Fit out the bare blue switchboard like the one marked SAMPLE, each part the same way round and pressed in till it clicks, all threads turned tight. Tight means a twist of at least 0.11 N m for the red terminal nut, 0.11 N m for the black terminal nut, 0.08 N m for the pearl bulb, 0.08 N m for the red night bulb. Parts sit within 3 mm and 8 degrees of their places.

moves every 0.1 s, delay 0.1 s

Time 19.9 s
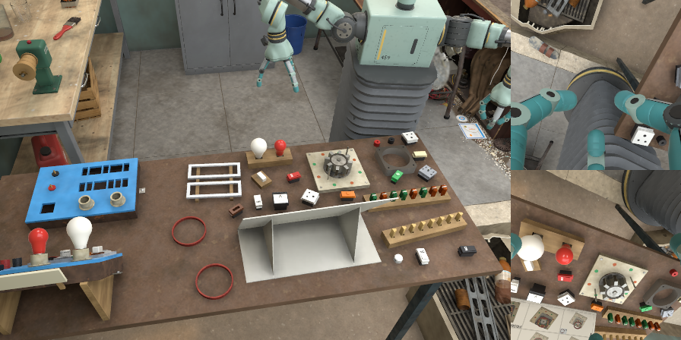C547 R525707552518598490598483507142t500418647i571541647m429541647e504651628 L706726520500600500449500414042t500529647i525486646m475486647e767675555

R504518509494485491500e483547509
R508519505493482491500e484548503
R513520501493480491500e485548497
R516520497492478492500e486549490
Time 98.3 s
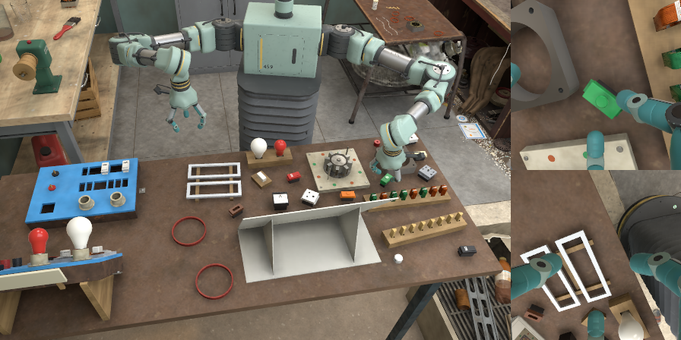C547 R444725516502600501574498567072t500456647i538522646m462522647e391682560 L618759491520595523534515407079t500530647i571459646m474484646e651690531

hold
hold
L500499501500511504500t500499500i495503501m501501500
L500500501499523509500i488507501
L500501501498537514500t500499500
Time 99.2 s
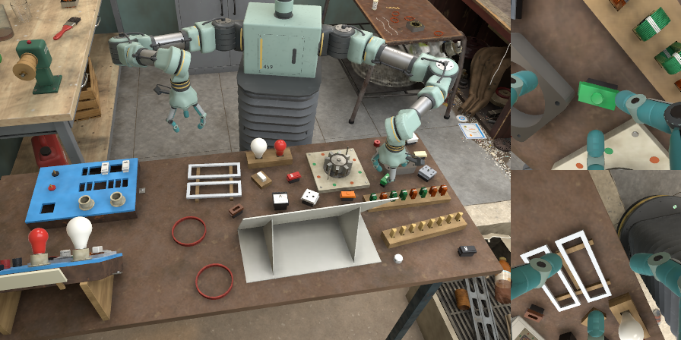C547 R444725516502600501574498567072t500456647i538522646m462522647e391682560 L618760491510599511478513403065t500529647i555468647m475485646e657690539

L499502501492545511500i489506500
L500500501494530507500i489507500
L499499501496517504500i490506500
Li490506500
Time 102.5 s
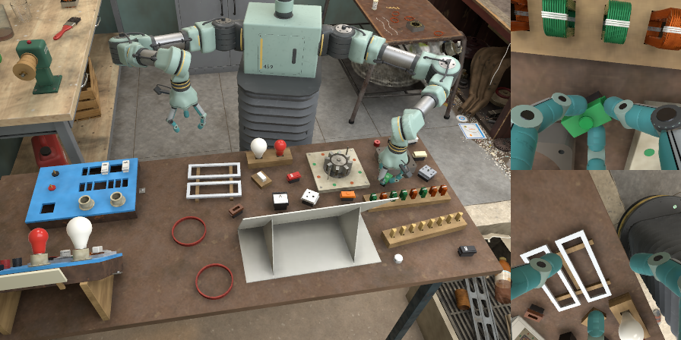C547 R445726515502600501574498567072t500456647i538522646m462522647e391682559 L618767490500600500428500431021t500517646i516491646m482490646e660693544

R545513471499501501500 L499466501500535500500
R558517463 L497453501500545500500
R567519458499502501500 L490444504500552500500e498475498
R570520457 L480440508500555500500e496472495
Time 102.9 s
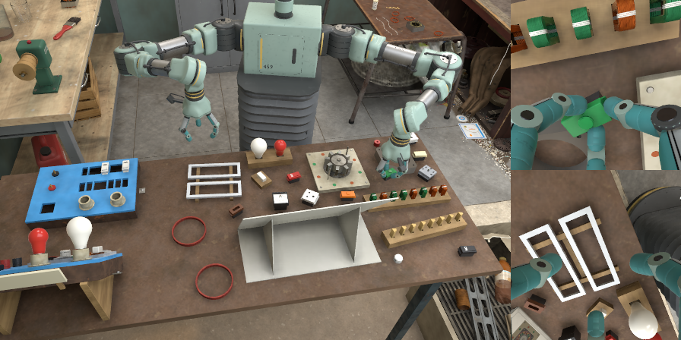C547 R460731505501600501575499566072t500456647i538522646m462522647e402685543 L617755490500600500406500466021t500517646i516491646m482490646e660688545

R571520456499502500500 L467442513500556500500
R571520456 L455446517500557500500
R571520456499502500500 L446450520500557500500
R571521456499502500500 L442454521500555500500
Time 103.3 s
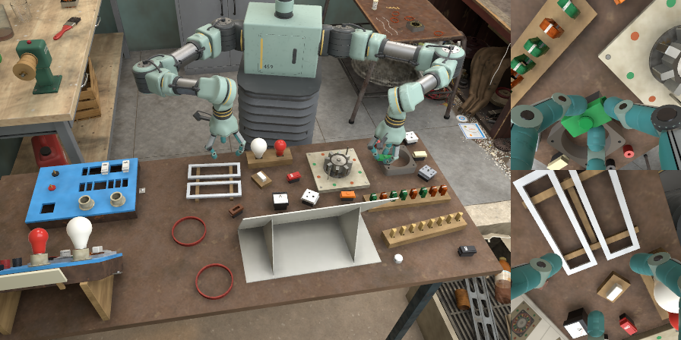C547 R482737490500600501576499565072t500456647i538522646m462522647e422688525 L605739494500600499403500525021t500517646i516491646m482490646e658680542

R571521455499502500500 L445460520501550500500
R571521455499502500500 L453467518501542500500
R570520456 L468477513501528500500
R568521457498502500500 L482487508500516500500
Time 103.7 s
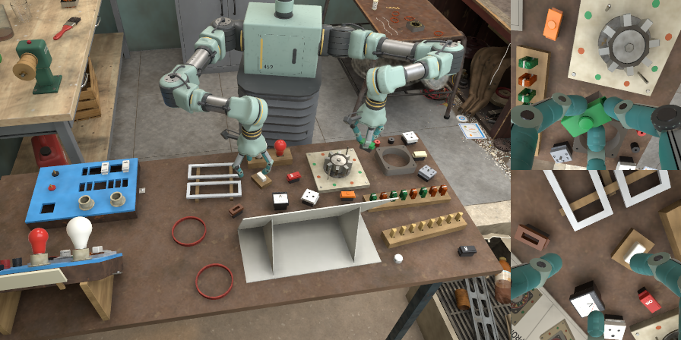C547 R504744476500600501578500563072t500456647i538522646m462522647e445691514 L590728499500600500426500567021t500517646i516491646m482490646e651672535

R561525462 Li486505493
R552529468 L497497502
R534532479
R518530488
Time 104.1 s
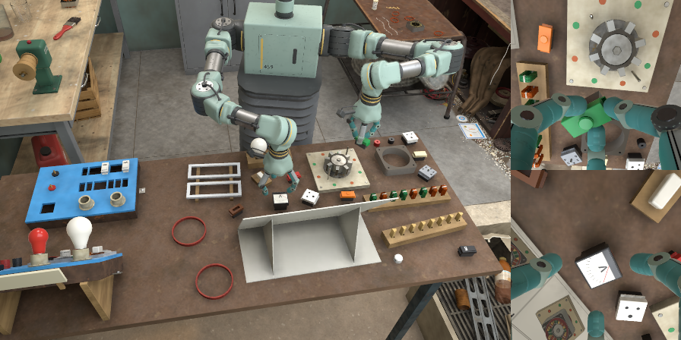C547 R522753465499600500578500562072t500456647i538522646m462522647e467695510 L589727500500600500430500572021t500517645i516491646m482490646e650671534

R505522495
hold
Lm514505494
hold
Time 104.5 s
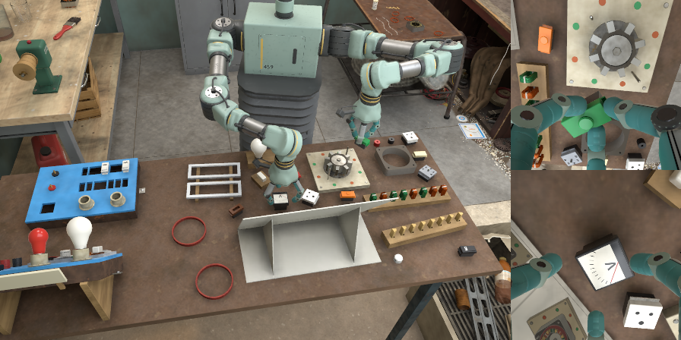C547 R523758463500600500579500562072t500456647i538522646m462522647e470699510 L588727500500600500430500572021t500517645i516491646m482490646e650671533

hold
hold
hold
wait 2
R498498502 L498498502
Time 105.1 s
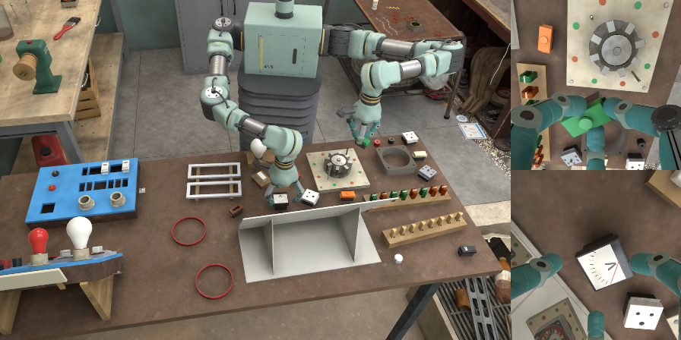C547 R523759463500600499579501562072t500456647i538522646m462522647e470699510 L589727500500600500430500572021t500517645i516491646m482490646e650671534

hold
hold
hold
R499500506500505500500
R499503510501508500500
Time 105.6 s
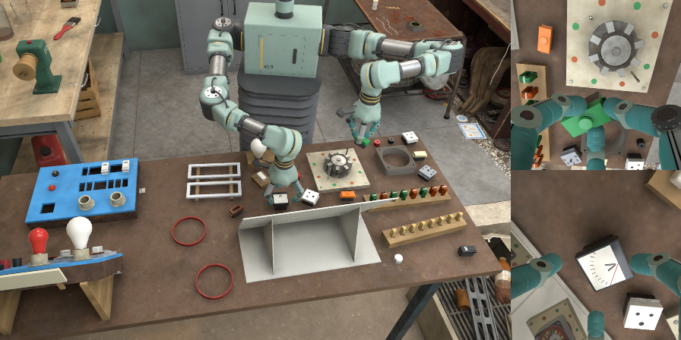C547 R523758463500600499579501561072t500456647i538522646m462522647e469699510 L588727500500600500430500572021t500517645i516491646m482490646e650671533

R499510511501508500500
R498515507
R498517504
R499515502
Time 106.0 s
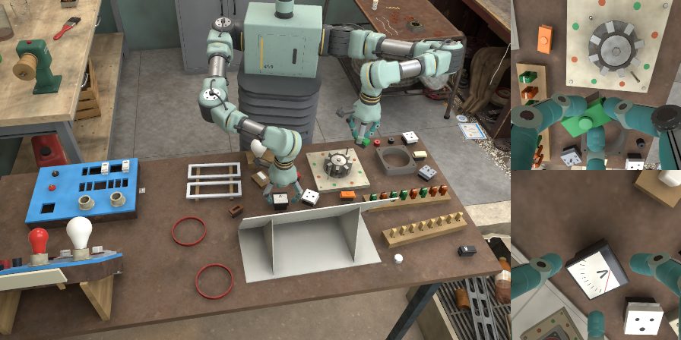C547 R523762466500600500583500556072t500456647i538522646m462522647e468702510 L588727500500600500430500572021t500517645i516491646m482490646e650671533

R499509502
hold
R499501502
hold
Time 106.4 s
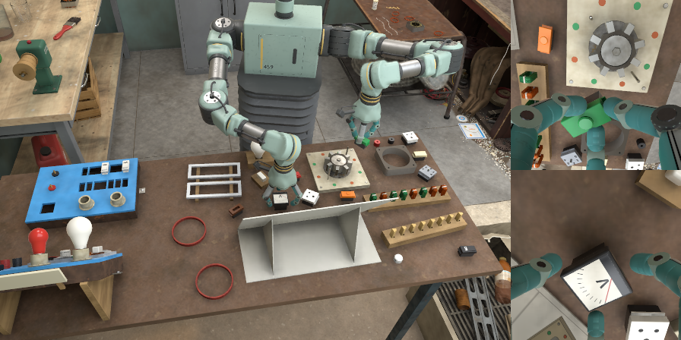C547 R523765466500600500583500556072t500456647i538522646m462522647e469704511 L588727500500600500430500572021t500517645i516491646m482490646e650671533

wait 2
Rt500505500i496498500m504497500 Lt500493497i486505493m515505493
hold
Rt500505500i496498500m504497500
Rt500505500i496498500m504498500
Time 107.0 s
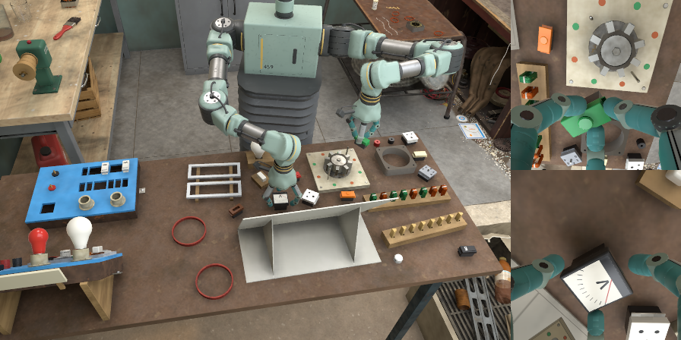C547 R523765466500600500583500556065t500460647i535521646m465520647e469704511 L588727500500600500430500572021t500517645i516491646m483490646e650671533

Rt500506500i496498500m504498500
Rt500506500i496498500m504498500
Rt500500499i496498500m499500500
Ri496498500
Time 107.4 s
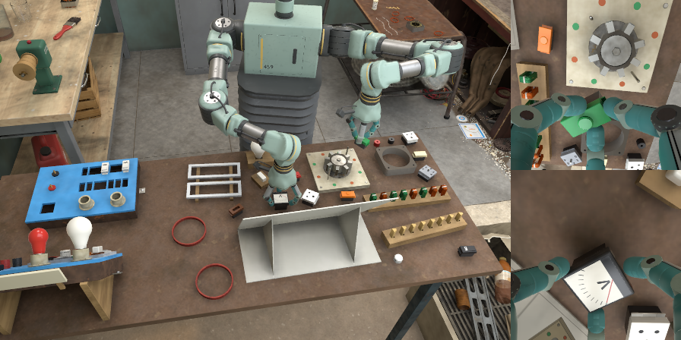C547 R523765466500600500583500556058t500464647i531518646m467520647e469704511 L588727500500600500430500572021t500517645i516491646m483490646e650671533

Ri499499500
Rt500507499i497498499m507496498
Rt500511498i491494497m513493497
Rt500514497i487492495m516491495
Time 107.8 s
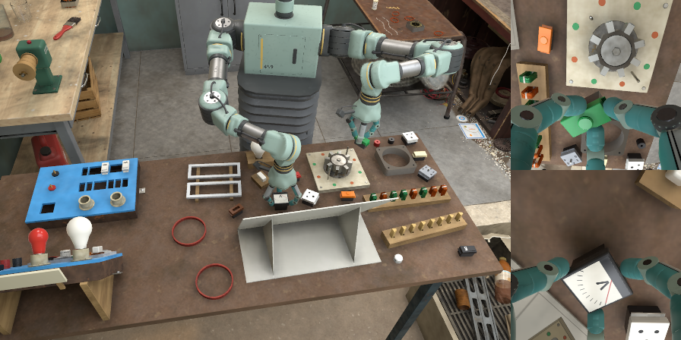C547 R523765466500600500583500556055t500465646i529517646m467520646e469704511 L588727500500600500430500572021t500517645i516491646m483490646e650671533

R499494501500499500500m515490496
R499485501500496499500i487493496m514490496
R498471502500492499500 Lt500494498i485505493
R497455503500489500500
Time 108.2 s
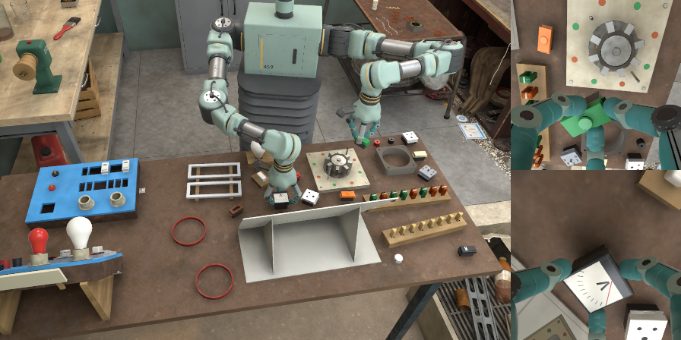C547 R523762466500600501581500558054t500466646i528517646m468520646e468702510 L588727500500600500430500572021t500517645i516491646m483490646e650671533

R489446508499487500500
R477444516500486500500
R461452525500485500500
R447462534500485500500
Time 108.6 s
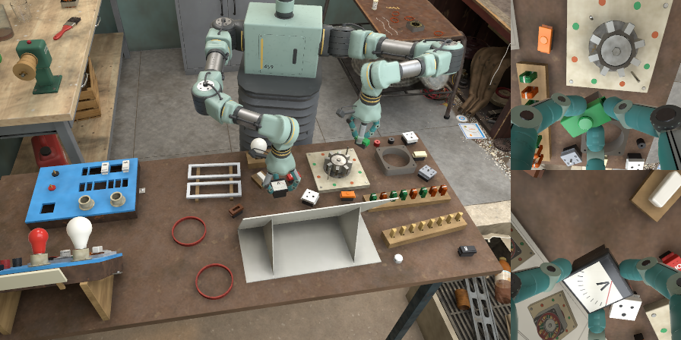C547 R518746469500600500572500569054t500466646i528517646m468520646e460691510 L588727500500600500430500572021t500517646i516491646m483490646e650671533

R437472540500485500500e430487516
R432478544500485500500
R430482545501485500500
R429483546501485500500
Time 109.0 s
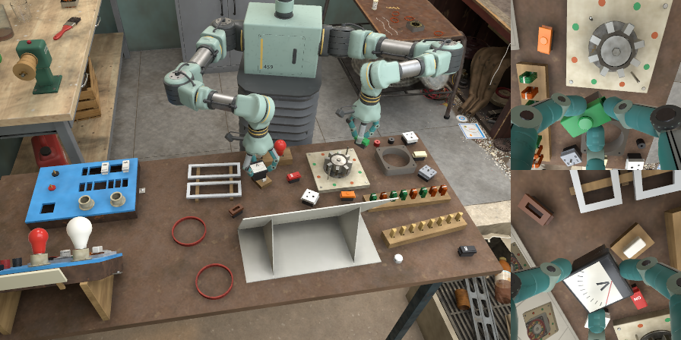C547 R498739481500600499560501580054t500466646i528517646m468520646e437686517 L588727500500600500430500572021t500517646i516491646m483490646e650671534

R429484546501485500500
R429484546501485500500
R429484546501485500500
R429484546501485500500
